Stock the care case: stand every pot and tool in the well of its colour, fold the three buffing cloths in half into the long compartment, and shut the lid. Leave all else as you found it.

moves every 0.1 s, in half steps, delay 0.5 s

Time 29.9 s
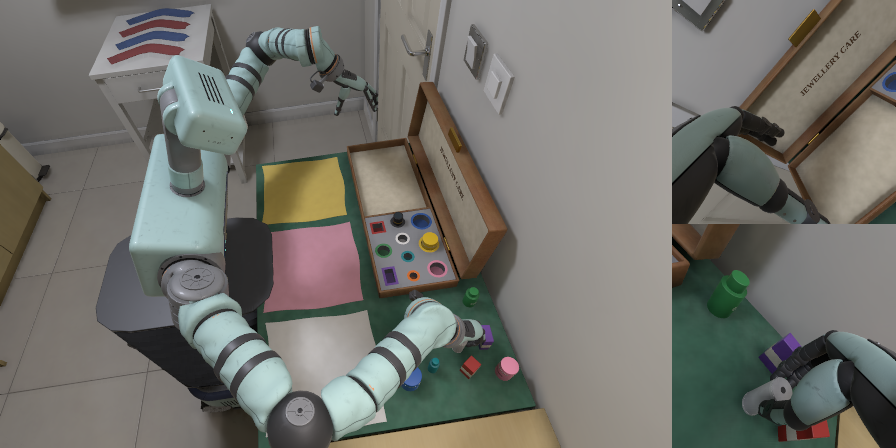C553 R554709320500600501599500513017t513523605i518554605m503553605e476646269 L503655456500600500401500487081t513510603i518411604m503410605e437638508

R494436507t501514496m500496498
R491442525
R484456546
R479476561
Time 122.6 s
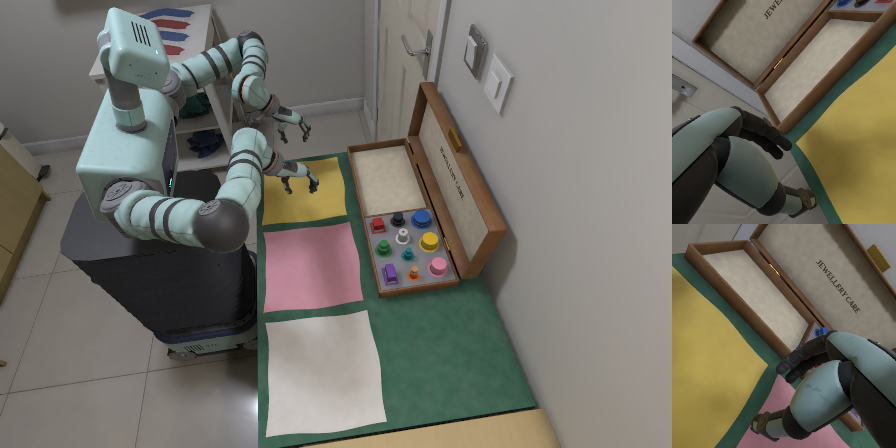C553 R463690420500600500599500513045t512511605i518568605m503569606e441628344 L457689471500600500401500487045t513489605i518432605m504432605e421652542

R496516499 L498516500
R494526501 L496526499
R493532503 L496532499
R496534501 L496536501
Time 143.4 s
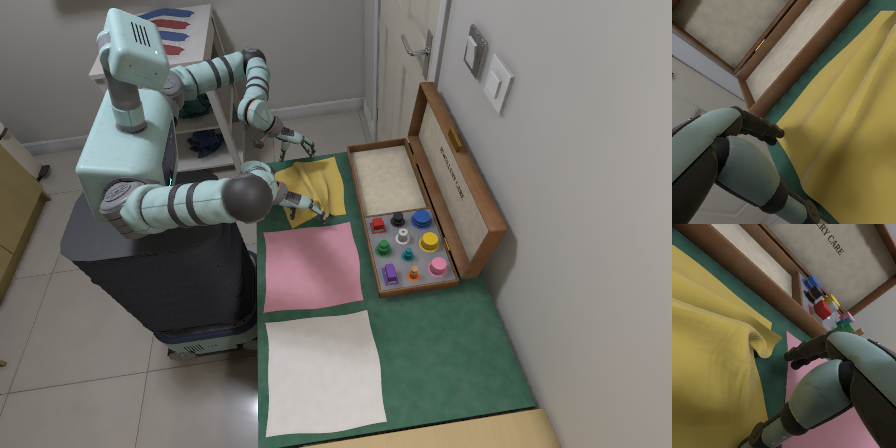C553 R465716415511599498597488478081t513490603i518589604m504589605e449631363 L455708471500600500401500487081t513510603i517412605m504410605e419666542

R477498501
R477498503e499494522
R477498503e499492522
R479496502e498494518
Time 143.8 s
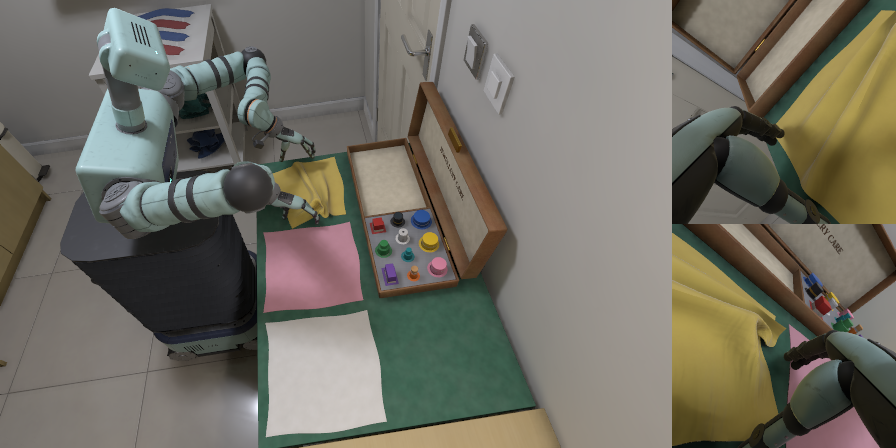C553 R459716416512599497597488478081t513488603i518589604m504589605e449629368 L455708471500600500401500487081t513510603i517412605m504410605e419666542

R484496501e499496514
R487498501
R492498500
hold
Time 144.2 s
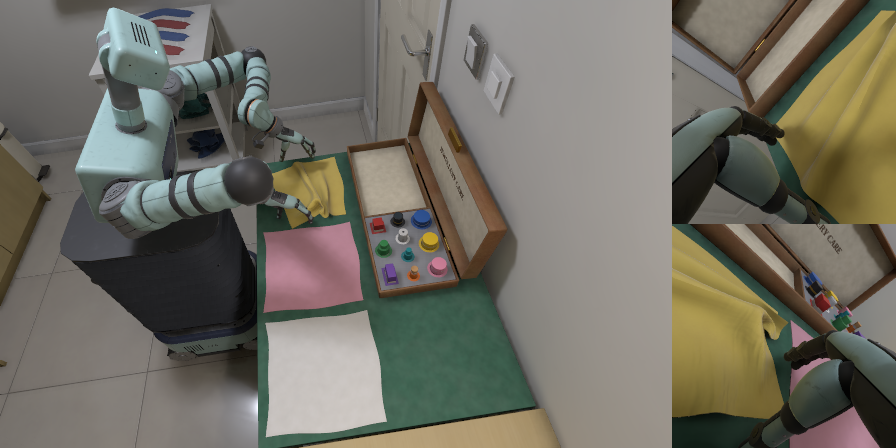C553 R455716417512599498597488478081t513489603i518589604m504589605e449627372 L455708471500600500401500487081t513510603i517412605m504410605e419666542

hold
hold
R498490500t500504501i500497501m500497500 L498498498
R498480500t500510501i500492501m500491500 L498498498500498500500
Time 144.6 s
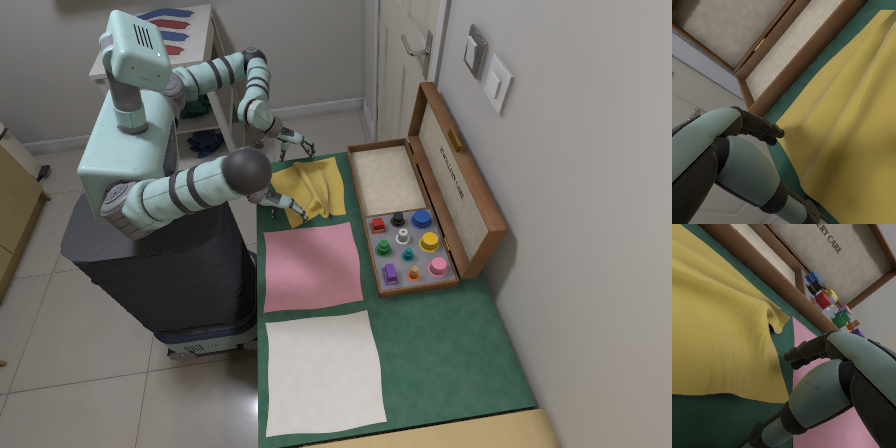C553 R451716417512599497597488478081t513489603i518589604m504589605e449626375 L455708471500600500401500487081t513510603i517412605m504410605e420666542

R500470500t500513501i500489501m500488500 L498500498500496500500
R500464500i500488500m500488500 L498500498500494500500
R508464502500496500500t500508499i500489500m500488500 L499500496500494500500
R517468506500492502500t500505499i500489500m500488500 L499500496500494500500
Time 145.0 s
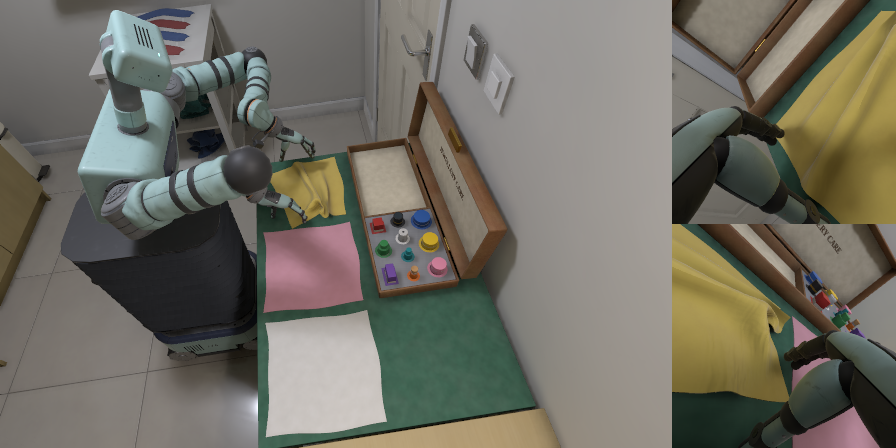C553 R451716417512599497597488478081t513489603i518589604m504589605e449626375 L455708471500600500401500487081t513510603i517412605m504410605e420666542

R525478509499484504500t500509499i500489500m500488500 L499500496500494500500
R530488512501476504500t500511500i500495500m500495500 L499500496500494498500
R536494514501472506500i500495500m500496500 L498502498500494498500
R538496514501474506500t500505500i500495500m500497500 L498502498500494500500
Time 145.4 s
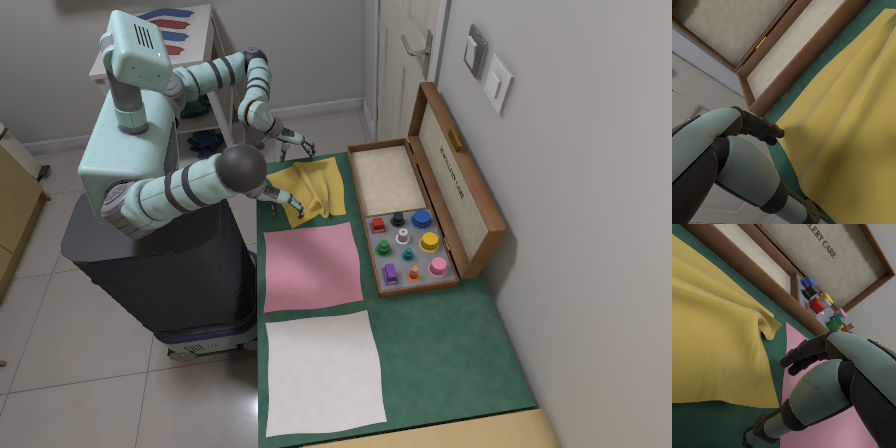C553 R451711417511599498597488478063t513502606i518578605m504578605e447622373 L456708471500600500401500484081t513510603i517412605m504410605e421666541

R536496514501474506500t500499500i500498500m500498500 L498500498500494500500
R536498516501474506500t500504500i500497500m500499500 L498500498500494500500
R536498516501474506500t500501500i500501500 L499504496
R534500513501474504500 L498506498500496500500
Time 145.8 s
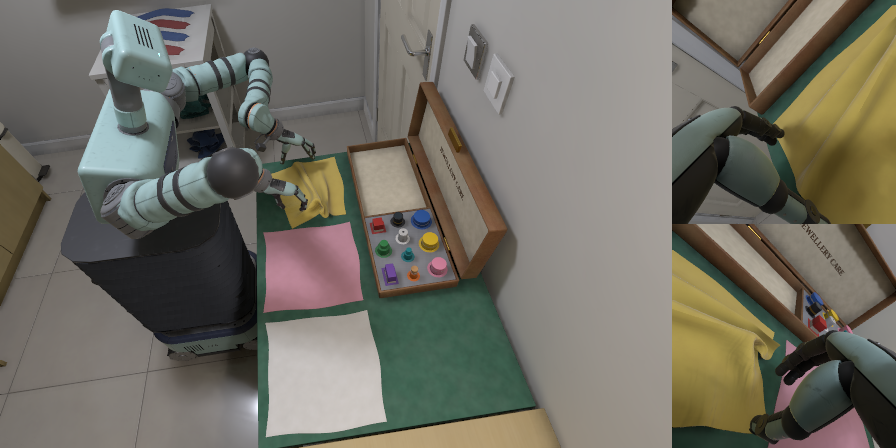C553 R457706420509600499599491490041t513511604i518565605m504564605e444619366 L456709470500600500402500480081t513510603i517412605m504410605e422666540

R529510510501480504500 L498510500
R521518508502486502500 L496510497
R511524506 L496510497
R502526502 L498508500
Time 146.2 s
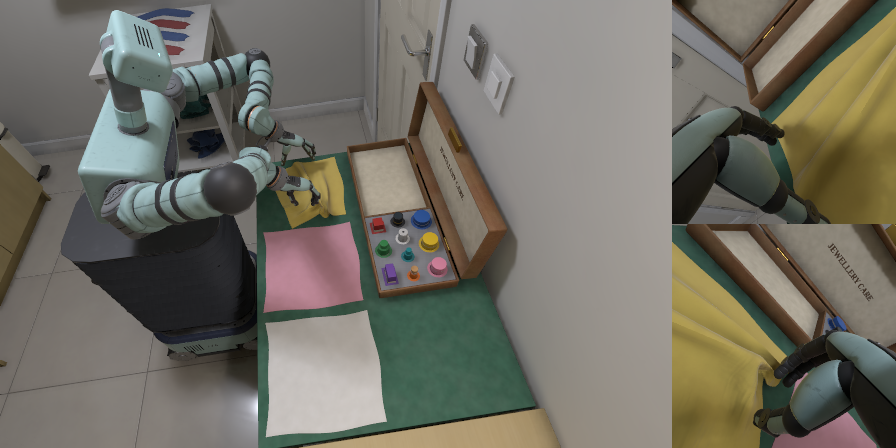C553 R465706423504600499599497510034t513515605i518562606m504562605e444621359 L456710470500600500403500475081t513510603i517412605m504410605e423665539

R498522500500500500500 L498506500
R498514500 L498504500
R496510499 L498506500
R498510500 L496508499
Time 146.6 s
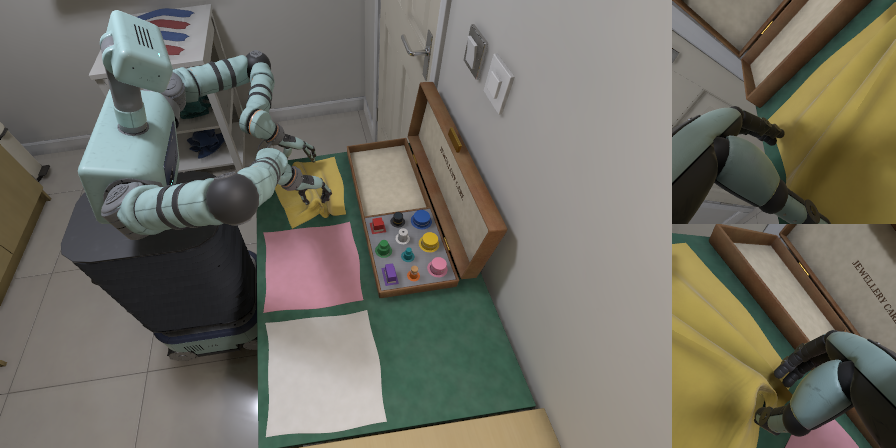C553 R472709426500600500597500526033t513516605i518562606m504562605e445625356 L456713470500600500404500473081t513510603i517412605m504410605e423667538

R498508500 L496508499
R498506500m499501500 L498506500
R498506500 L500504500
R500506498 L500502500
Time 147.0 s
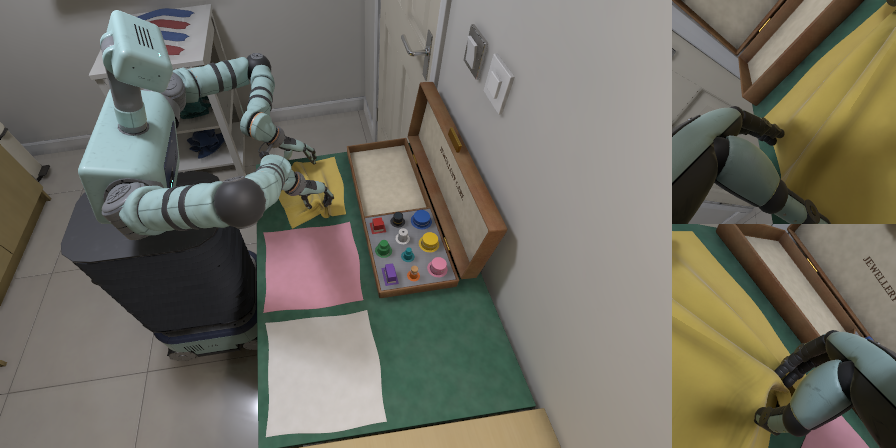C553 R472714426500600500596500527033t513516605i518563606m504562605e447628358 L456715470500600500404500474081t513510603i517412605m504410605e423669538

R500504498m500504502 L498502500
Rm500505502
hold
hold
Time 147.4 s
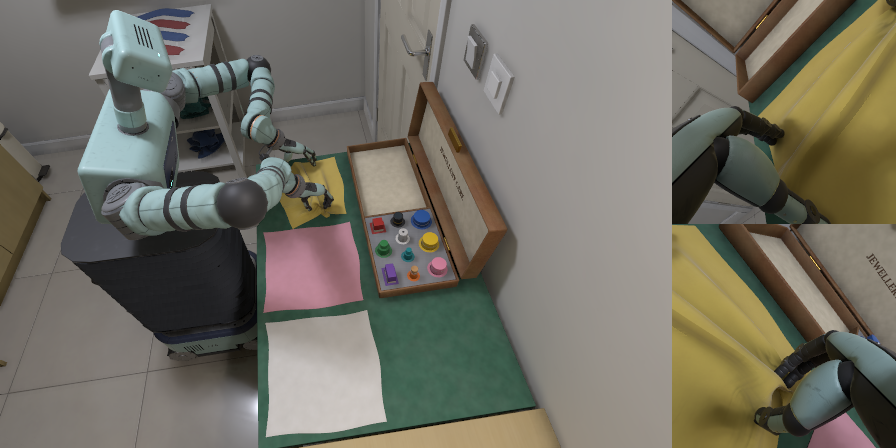C553 R472716426500600500596500527032t513516605i518563606m504560604e447630358 L456717470500600500404500474081t513510603i517412605m504410605e423671538

hold
Lt500495501i500506501m500506500
Lt500490501i500511501m500512500
Lt500487501i500511500m500513500
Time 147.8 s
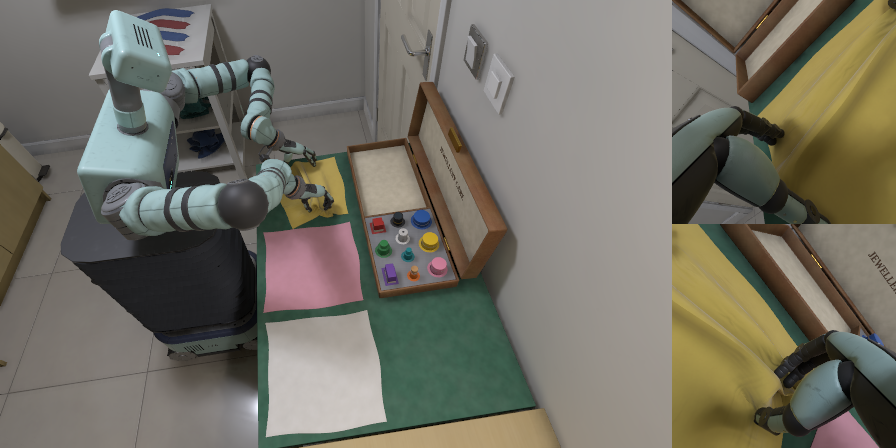C553 R472717426500600500596500527034t513516605i518562606m503562605e448630358 L456717470501600500404501474081t513510603i517412605m504410605e423671538

Rm501503500 Lt500486501m500513501
Lt500486500i500510499m500513500
Lt500487500i500512500m500502500
L498502500t500487500i500512500m500499500
Lt500492500i500504500m500504500
Rm499501501 Lt501482498i500509499m500509500
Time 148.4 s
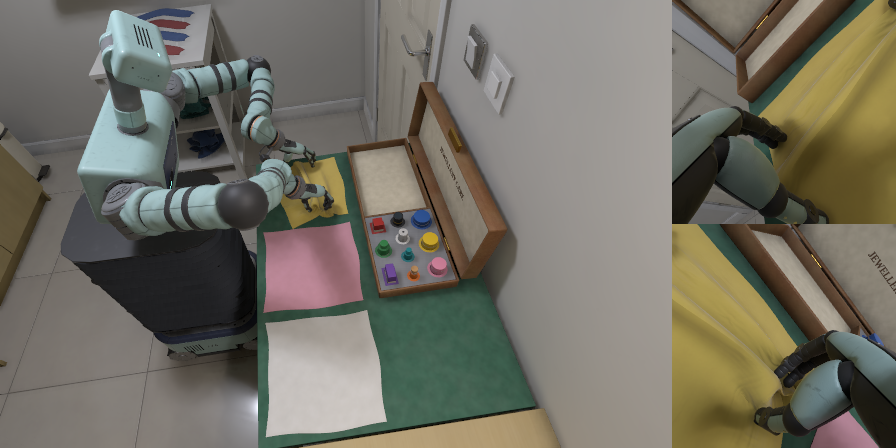C553 R472717426500600500596500527034t513516605i518562606m503562605e448630358 L456717470501600500404501474073t513504604i517420606m504417605e423671538

Lt502473495i500514497m500513499
Rm499500501 Lt502471494i500516497m500513499
Lt502478494i500514497m500514499
R498498500m499500500 Lt501488496i500510498m500514499
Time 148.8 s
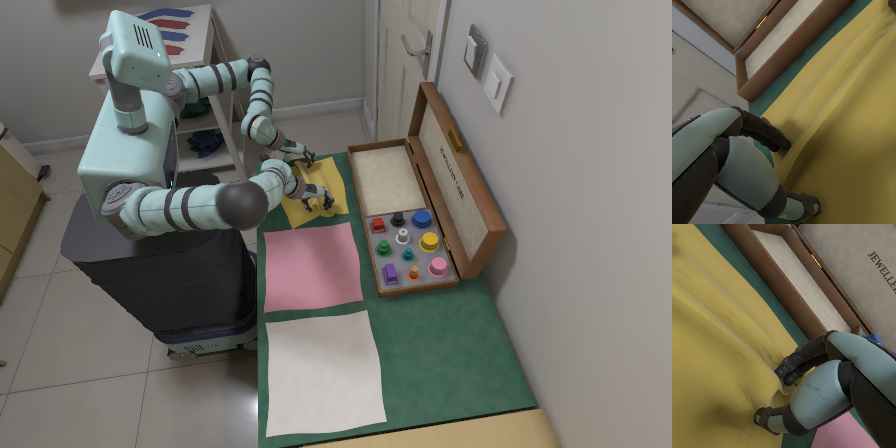C553 R472717426500600500596500527035t513516605i518563606m504564605e448630358 L456717470501600500404501474055t513494604i517431605m503421605e423671538

Rm500500499 Lt500498501i500505500
Lt499503502i500502501m500507500
Lt499505503i500501501
Lt499506503m500501501
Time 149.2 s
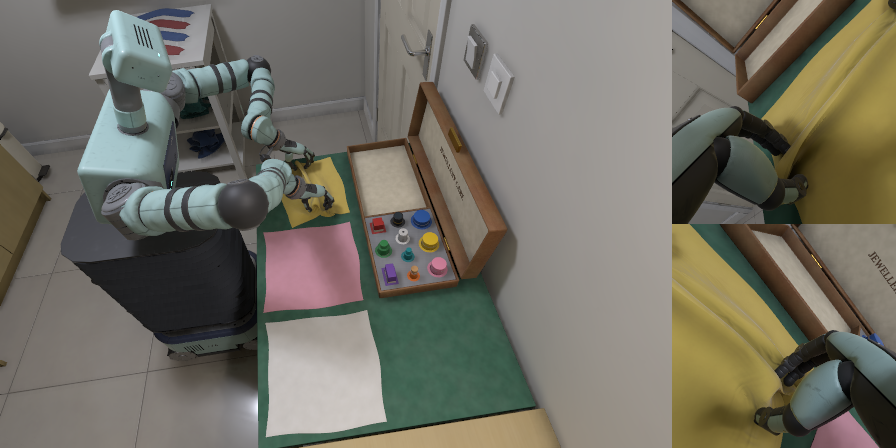C553 R472717426500600500596500527034t513516605i518563606m503564606e448630358 L456717470501600500404501474022t514471601i517445603m504428604e423671538

Lt499506502i500499501
Rm500499501
Lt499504501
hold
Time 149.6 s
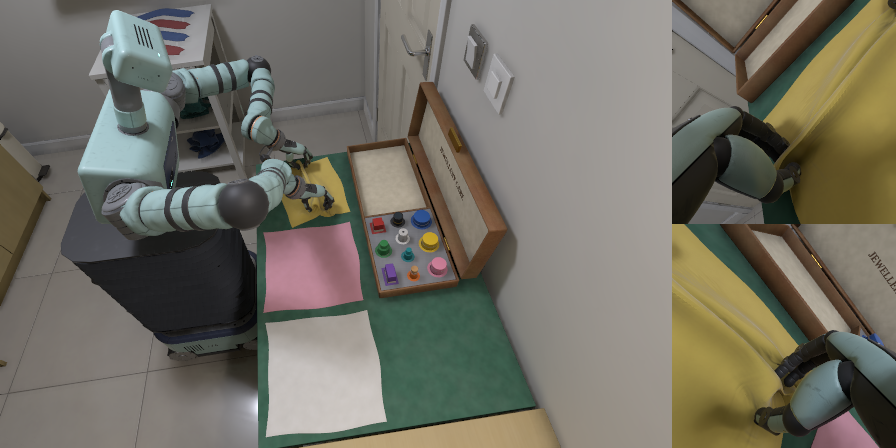C553 R472717426500600500596500527034t513516605i518563606m503563605e448630358 L456717470501600500404500474007t514464600i517449603m504441604e423671538

Lt500503501i500498501
Rt500505500i500494500m500494500 Lt500499500i501500500
L496500499t500494499i500503499m500503500
Rt500505500i500494500m500494500 L496498499t501490497i500506498m500505499
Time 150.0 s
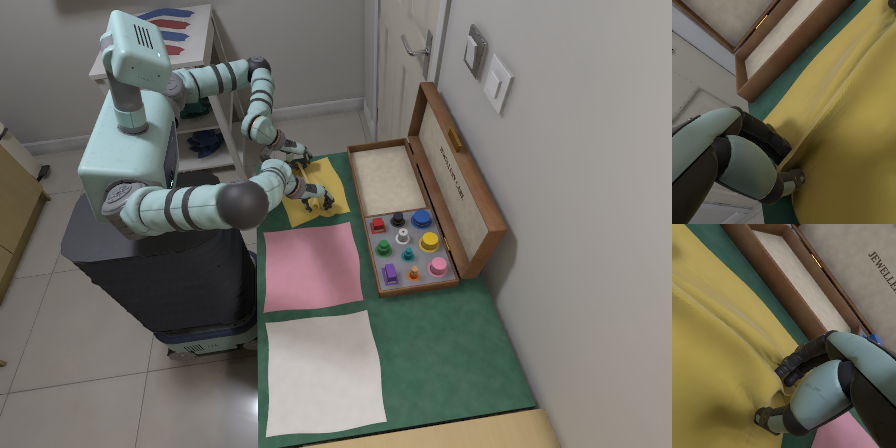C553 R472717426500600500596500527034t513516605i518563606m503563605e448630358 L456717470501600500404500474012t513470603i517450604m503441604e423671538

Rt500505500i500494500m500493499 Lt501490497
Rt500504500i500494500m500493499 L498498500i500505498m500505499
Rt500504500i500494500m500493499 L498496500
Rt500504500i500494500m500494500 Lt500494498i499505499
R498496500t499505500i500494500m500495500 Lm500502500
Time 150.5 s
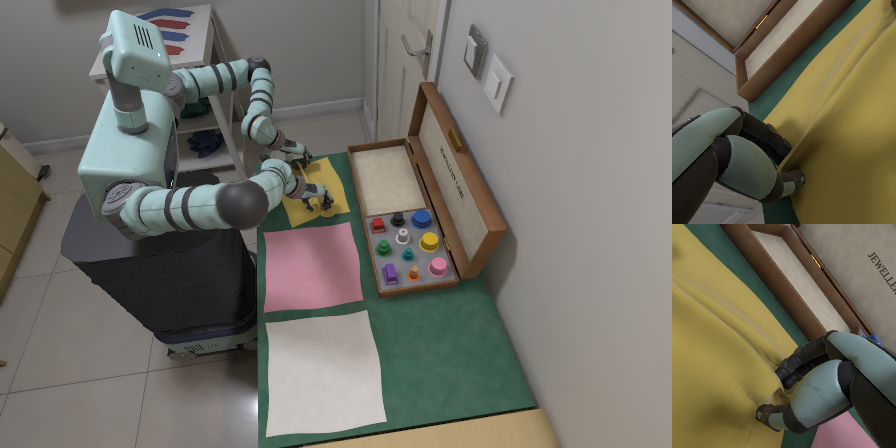C553 R472717426500600500596500527026t513520605i518558606m503560606e448630358 L456717470501600500404500474010t513469603i518451604m504441604e423671538

Rt499505500i500493500m500494500 Li499506499
Rt500506499i500493499m500494499 Lt501493498i500506498m500502500
Rt500506499i500492498m500494499 Li500506498m500503500
Rt500506500i500493498m500494500 Lt501492497
